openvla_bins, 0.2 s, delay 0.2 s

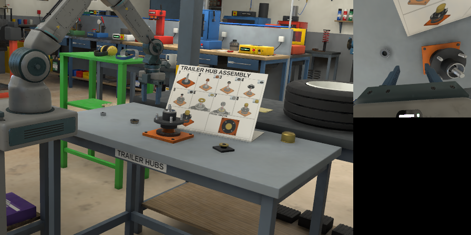R -109 -74 1824, -5 97 23, 78 18 -61, 67. Base. Camera 1290, 6 -97 -22

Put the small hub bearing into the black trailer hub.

107 139 157 129 131 129 155 128 128 128
